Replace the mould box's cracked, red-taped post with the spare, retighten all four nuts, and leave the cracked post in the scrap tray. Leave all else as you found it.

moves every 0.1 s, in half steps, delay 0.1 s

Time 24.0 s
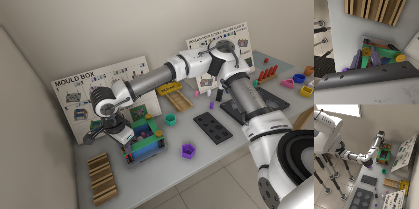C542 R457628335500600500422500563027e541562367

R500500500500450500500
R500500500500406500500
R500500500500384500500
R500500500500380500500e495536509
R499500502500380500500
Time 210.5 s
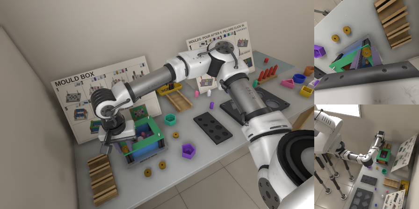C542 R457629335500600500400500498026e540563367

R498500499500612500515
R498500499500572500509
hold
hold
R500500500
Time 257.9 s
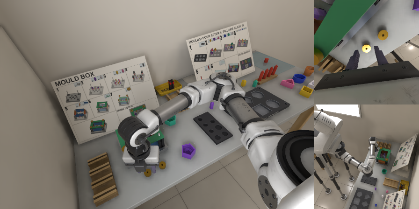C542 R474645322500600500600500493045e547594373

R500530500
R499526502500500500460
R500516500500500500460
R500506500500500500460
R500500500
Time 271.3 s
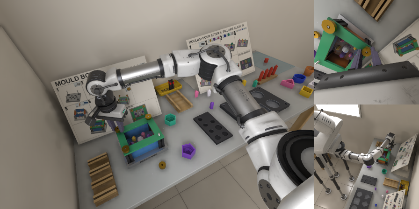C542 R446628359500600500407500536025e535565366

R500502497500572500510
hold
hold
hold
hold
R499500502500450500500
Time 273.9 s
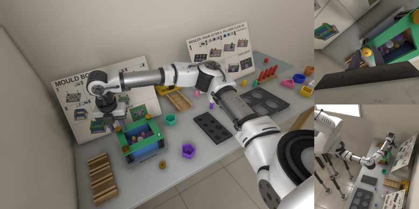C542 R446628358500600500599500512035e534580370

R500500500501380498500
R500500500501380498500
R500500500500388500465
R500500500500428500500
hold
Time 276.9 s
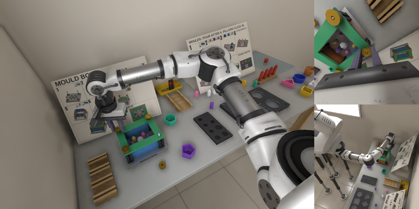C542 R446628359500600500401500515026e535567367

R500502497500612500514
R500502497500572500509
hold
hold
hold
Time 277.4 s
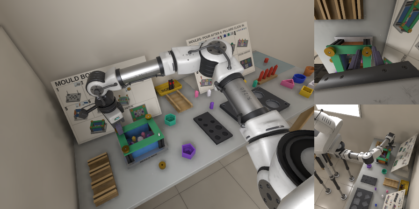C542 R446628358500600500439500579039e535562365

hold
hold
hold
R500498500500450500500
R500498500500400500500
R500500503500382500500
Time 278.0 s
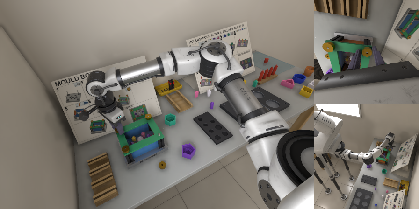C542 R446628358500600500421500561035e535562365

R500502503500380500500
R500500500500380500500
R500500500500380500500
R500500500500380500500e499528507
R500500500500378500500
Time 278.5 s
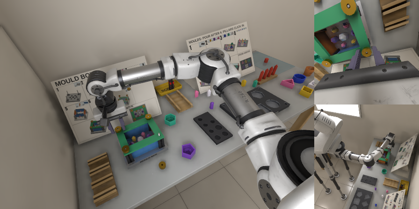C542 R446628358500600500410500456035e535569367

R500500500500378500500
R500500500500380500500
R500502500500380500500
R500500500500380500500
R500500500500380500500
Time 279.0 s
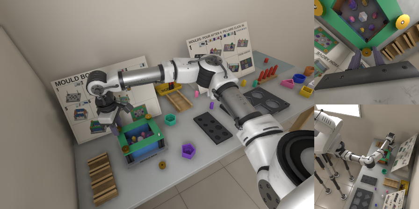C542 R446628359500600500501500400035e535575369

R500500500500378500500
R500500500500378500500
R500500500500380500500
R500500500500380500500
R500500500500378500500
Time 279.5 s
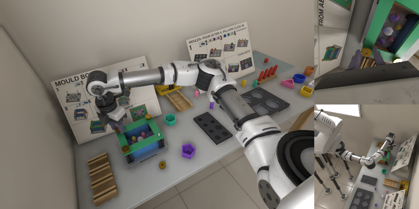C542 R446628359500600500590500457035e534578369

R500500500500378500500
R498500499500380500500
R500502500500380500500
R500500500500380500500
R500500500500380500500
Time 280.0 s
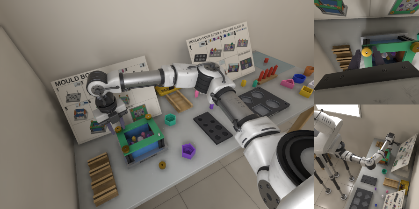C542 R446628359500600500578500563035e534581370

R500500500500388500465
R500500500500428500500
hold
hold
R500500500500500500500
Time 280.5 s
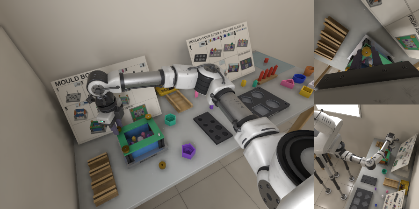C542 R446628358500600500523500597027e534583370

hold
R500500500500508500500
R500500500500550500500e500500500
R500502500500594500500
R500502500500616500500
R500502500500620500500
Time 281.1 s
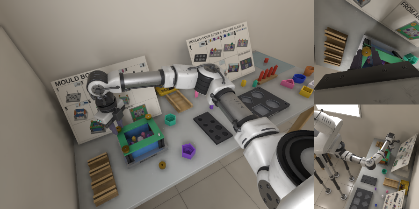C542 R446628358500600500556500583026e534582370

R500502500500622500500e500496500
R500502500500622500500
R500502500500620500500
R500502500500620500500
R500502500500622500500
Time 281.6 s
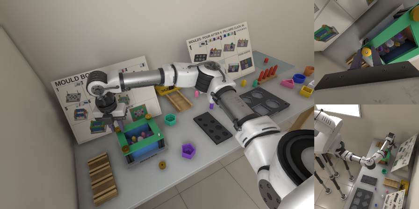C542 R446628358500600500599500486026e534580370

R500502500500622500500
R500502500500620500500
R500502500500620500500
R500502500500622500500
R500502500500622500500
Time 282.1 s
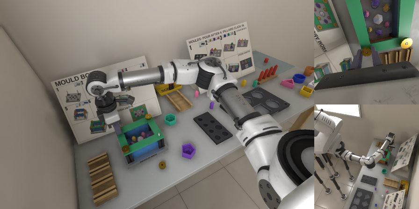C542 R446628359500600500530500405026e534576369

R501502498500620500500e504490498
R501502498500620500500
R501502498500620500500
R501502498500620500500
R501502498500622500500
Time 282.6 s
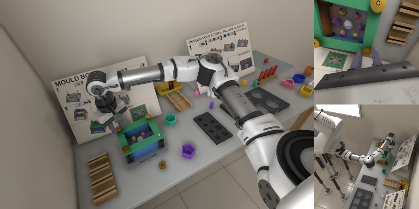C542 R446628359500600500427500432026e535572368

R501502498500622500500
R501502498500620500500
R501502498500620500500e501482496
R501502498500620500500
R501502498500612500514
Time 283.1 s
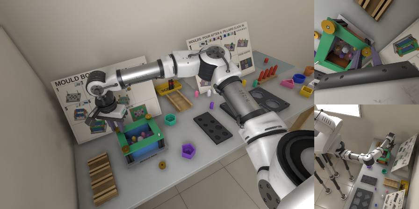C542 R446628359500600500407500536026e535566367

R500502500500572500508
hold
hold
hold
hold
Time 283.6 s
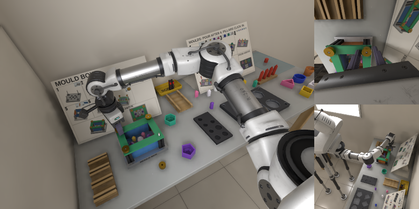C542 R446629359500600500439500579040e535563366

hold
hold
R498500499500452500500
R500500500500402500500
R500500500500380500500
R500500500500378500500
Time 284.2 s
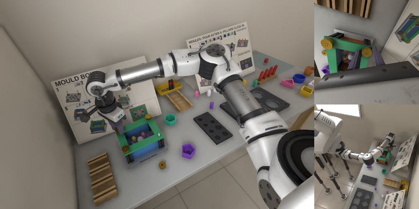C542 R446629359500600500415500553034e535565366

R500500500500380500500
R500500500500380500500
R500500500500378500500
R500500500500378500500
R500500500500380500500
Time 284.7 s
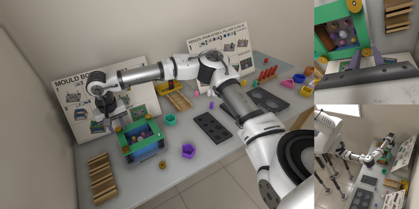C542 R446628358500600500416500446034e535571368

R500500500500380500500
R500502500500380500500
R500500500500380500500e499524504
R500500500500380500500
R500500500500378500500
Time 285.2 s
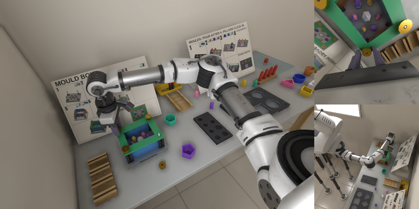C542 R446628359500600500512500401034e535576369

R500500500500378500500
R501500498500380500500
R500500500500380500500
R500500500500380500500
R500500500500378500500
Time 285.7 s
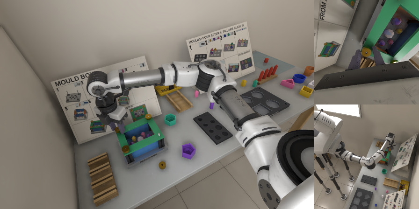C542 R446628358500600500595500468034e534580370

R500500500500378500500
R500500500501380498500
R500500500501380498500
R500500500500380500500
R500500500500388500465
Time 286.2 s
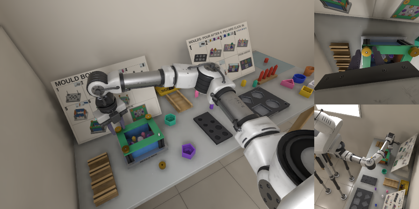C542 R446628358500600500570500571034e534582370

R500502500500428500500
hold
R500500500
R500500500500500500500
hold
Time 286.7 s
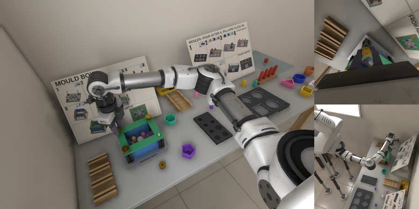C542 R446629358500600500523500597027e534583370

R500500500500508500500
R500500500500548500500e500502500
R500500500500592500500
R500498500500612500500
R500498500500616500500
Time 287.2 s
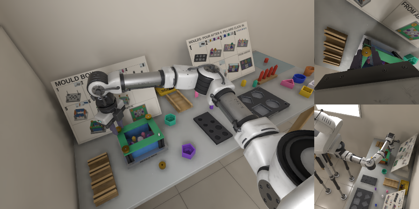C542 R446629358500600500555500584027e534583370

R500498500500616500500
R500498500500616500500
R500498500500616500500e500498500
R500498500500616500500
R500498500500616500500
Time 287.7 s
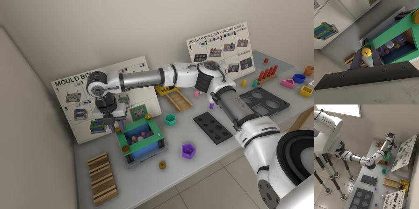C542 R446629358500600500600500491027e534581370

R500498500500616500500
R500498500500616500500
R502498501500618500500
R502498501500618500500
R501498498500616500500
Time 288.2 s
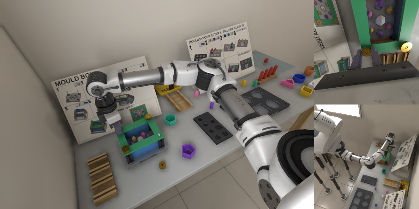C542 R446629358500600500539500408027e534577369

R501498498500616500500
R501498498500616500500
R501498498500616500500
R501498498500616500500
R501498498500616500500
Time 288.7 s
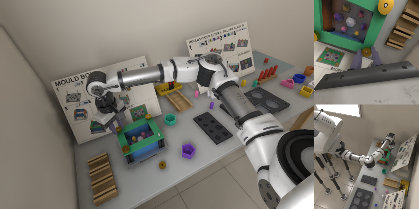C542 R446629359500600500437500422027e535573368

R501498498500616500500e505484497
R501498498500618500500
R501498498500618500500
R500498500500618500500
R500498500500608500500
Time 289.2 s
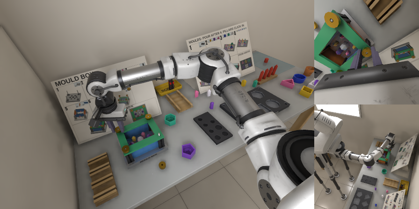C542 R446629358500600500402500519025e535568367

R502498501500570500500
R502498501500528500500
hold
hold
R500498500501504498519
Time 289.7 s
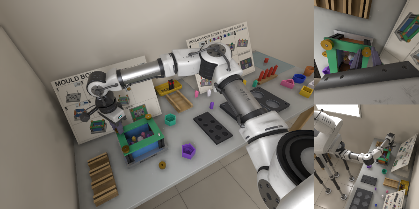C542 R446629358499600500423500564026e535564366

hold
hold
hold
hold
hold
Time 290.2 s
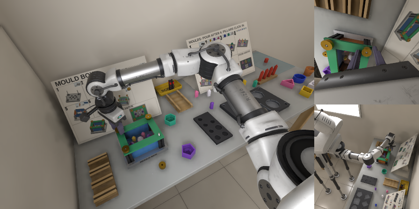C542 R446628359500600500424500565044e535564366

hold
hold
R500494500500498500500
R500480500500494500500
R505466497500482500500
R515454491500466500500
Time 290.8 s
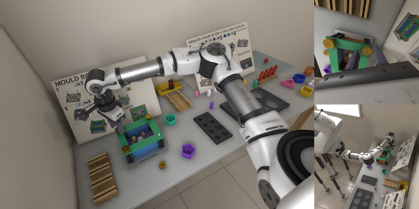C542 R446626358500600500422500562045e535563366

R532458479500440500500e529496505
R553474462500412500500
R566486452498392499500
R574490449498384499500
R575492447498382499500
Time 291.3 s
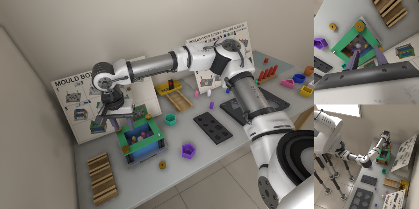C542 R458618350500600500400500493045e544562367

R575494447500382500500e551530512
R575494447500380500500e547534512
R574494449500380497500e544536512
R568502452500382497500e537534508
R558514459500382497500e536514503
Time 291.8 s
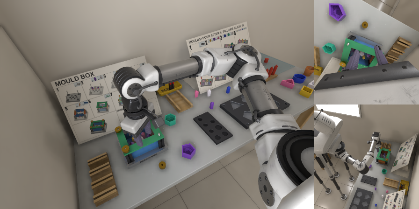C542 R478616335500600500461500408045e558570370

R549530467498380499500e526526503
R537544476498380499500
R524562483498382499500e511544506
R512576491498382499500e508538503
R505580497500386500500e506550505
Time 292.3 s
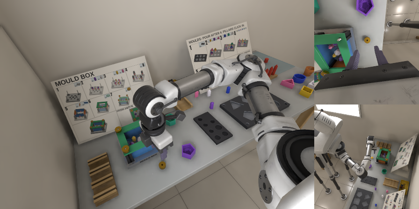C542 R488627328500600500565500424045e565579372

R501578498500394500500
R500564500500414500500
R500542500500442500500
R500524500500468500500
R500510500500486500500
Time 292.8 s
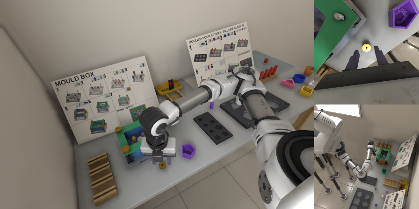C542 R488644328500600500600500491045e566591373

hold
hold
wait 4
R499506502
R499512502
R500520500
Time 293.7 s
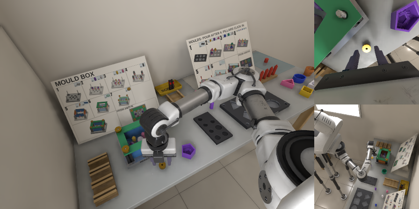C542 R488645328500600500600500495045e566592373

R502524501
R502522501
R500516500500500500460
R500508500500500500460
R500504500500500500460
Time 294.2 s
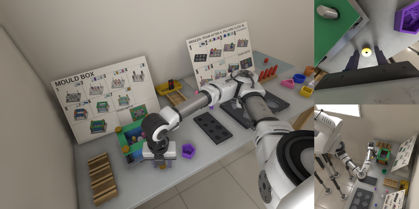C542 R488650328500600500600500495045e566594373

hold
R500500500500500500462
hold
hold
hold
R500488500
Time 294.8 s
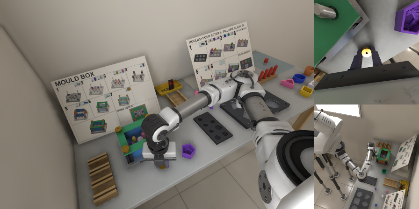C542 R488651328500600500600500494026e566594373

R500476500
R500472500500494500500
R500468500500486500500
R500452500500470500500
R500432500500452500500
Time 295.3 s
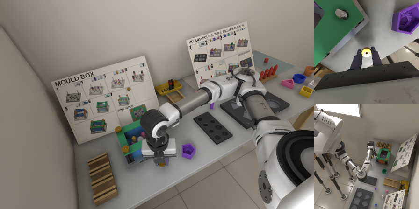C542 R488645328500600500600500499026e566591373

R500410500500434500500
R499396504500420500500e498432493
R498396519501408498500e511412489
R499406537501402498500e524416483
R499434563498406499500e531446484
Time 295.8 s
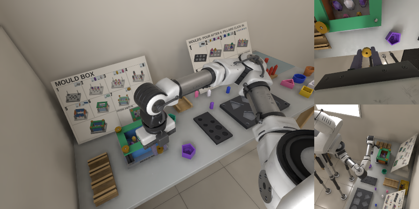C542 R488621330500600501580500560026e566577371

R497460582498412499500e531474489
R498488577500426500500e522504497
R500506558502442501500
R500518533502460501500
R500522513501474498500
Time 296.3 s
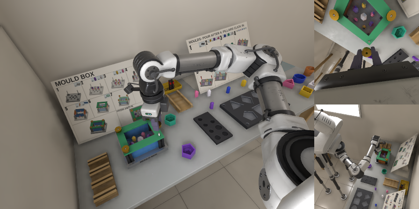C542 R488612348500600499519501598026e573572370

R500516503501486498500
hold
hold
hold
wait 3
R498510499500502500500
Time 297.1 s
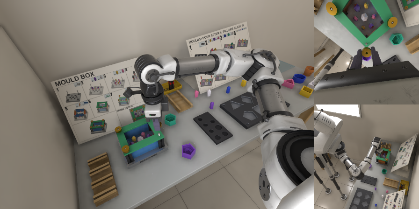C542 R488615349500600500507500600026e573575370

R498524499500504500500
R498536499500506500500
R498544499500506500500
R498538499
R500530500
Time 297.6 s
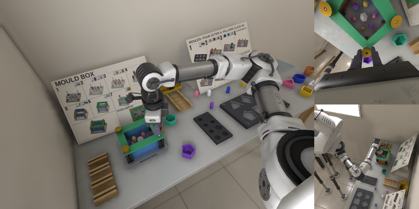C542 R488622349500600500511500599026e573578371

R500522500
R500518500
R500510500
hold
hold
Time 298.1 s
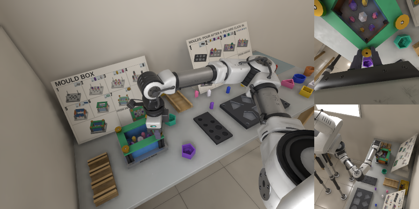C542 R487628349500600500511500599026e573581371

R500502500500550500500
R500502500500600500500
R501502498500620500500
R501502498500620500500
R500502497500620500500
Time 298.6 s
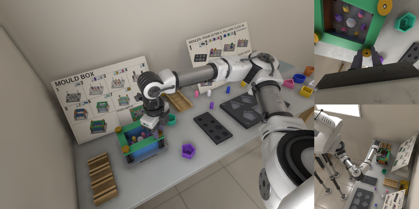C542 R487628349500600500564500577025e574577370

R500502497500622500500
R500502497500622500500
R500500497500620500500
R500500497502620501500
R497500498502620501500
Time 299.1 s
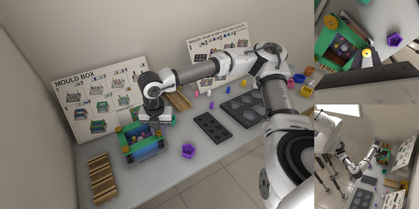C542 R488628349500600500597500475025e575568368

R497500498500620500500e498486496
R497500498499622502500e500500500
R497500498500622500500e502500501
R497500498502620501500e499500502
R497500498502620501500e501494498
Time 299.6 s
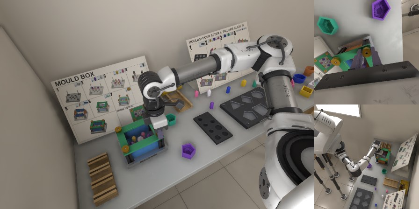C542 R488628349501600500519500402025e575563367

R496500499500620503500e497504500
R496500499502620501500e501496498
R497500500502620501500e499506502
R497498500502622501500e500500500
R497498500502622501500e499502502
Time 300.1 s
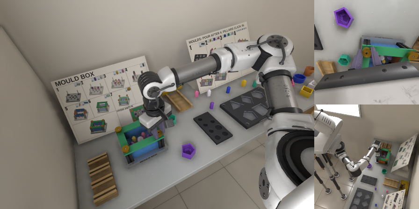C542 R488628349500600499420500439025e575563367

R497498500502620501500e500498500
R497498500502620501500e497494498
R499498502502622501500e500502500
R499498502500614500515
R500498500500570500510
